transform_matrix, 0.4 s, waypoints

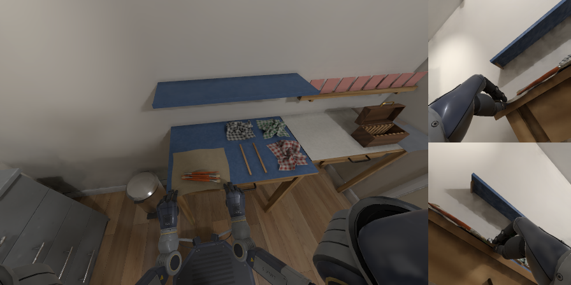R 380 -112 814, 90 0 -43, 43 0 90, 0, tips 14 38 126, 24 48 125, 5 48 126, -10 41 57, -22 41 52. L 379 127 813, 91 0 -42, -42 0 -91, 0, tips 15 -39 126, 24 -50 126, 6 -51 126, -10 -41 57, -21 -41 52. Base. Head -9 49. Camera 107 -11 1442, 65 -10 -75, -15 -99 0
right matrix: 0.000 0.426 0.905 0.380 1.000 0.005 -0.003 -0.112 -0.005 0.905 -0.426 0.814; gripper: 0.000; thumb: 0.014 0.038 0.126; index: 0.024 0.048 0.125; middle: 0.005 0.048 0.126; ring: -0.010 0.041 0.057; little: -0.022 0.041 0.052
left matrix: -0.001 -0.425 0.905 0.379 -1.000 -0.001 -0.001 0.127 0.001 -0.905 -0.425 0.813; gripper: 0.000; thumb: 0.015 -0.039 0.126; index: 0.024 -0.050 0.126; middle: 0.006 -0.051 0.126; ring: -0.010 -0.041 0.057; little: -0.021 -0.041 0.052
base: 0.000 0.000 0.000
head: -0.149 0.850

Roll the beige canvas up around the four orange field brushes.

right matrix: 0.007 0.544 0.839 0.384 1.000 -0.003 -0.007 -0.113 -0.001 0.839 -0.544 0.827; thumb: 0.016 0.058 0.118; index: 0.022 0.042 0.123; middle: 0.005 0.040 0.121; little: -0.021 0.041 0.051
left matrix: 0.004 -0.544 0.839 0.385 -1.000 0.001 0.005 0.128 -0.003 -0.839 -0.544 0.826; thumb: 0.017 -0.059 0.118; index: 0.022 -0.042 0.122; middle: 0.006 -0.043 0.122; ring: -0.010 -0.043 0.056
head: -0.151 0.850
